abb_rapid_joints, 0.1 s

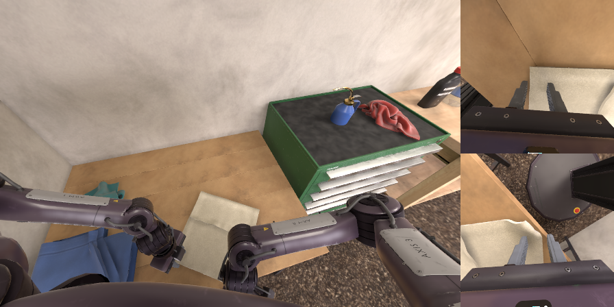R joints 57 12 -110 112 -70 -42 107, 197 21 808, 2 10 -99, -98 17 -1, 35. L joints 67 65 -120 126 -45 -31 37, 236 209 807, -2 -12 -99, 98 -18 0, 35. Torso joints 800. Base. Head 9 49. Camera 131 14 1508, 65 10 -75, 15 -99 0
T_ROB_R: MoveAbsJ [57.2,12.1,-110.0,112.0,-70.2,-42.0,106.5], vmax, fine, tool0;
T_ROB_R: g_MoveTo 35.1;
T_ROB_L: MoveAbsJ [67.0,65.1,-119.7,126.0,-45.1,-30.5,37.4], vmax, fine, tool0;
T_ROB_L: g_MoveTo 35.0;
Set_torso [799.8];
Set_base [0.0,0.0,0.0];
Set_head [8.7,48.7];

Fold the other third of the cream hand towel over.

T_ROB_R: MoveAbsJ [56.6,12.3,-110.7,111.0,-68.6,-42.4,104.8], vmax, fine, tool0;
T_ROB_L: MoveAbsJ [66.2,64.7,-120.0,125.2,-43.9,-30.8,36.6], vmax, fine, tool0;
Set_base [0.0,0.1,0.0];
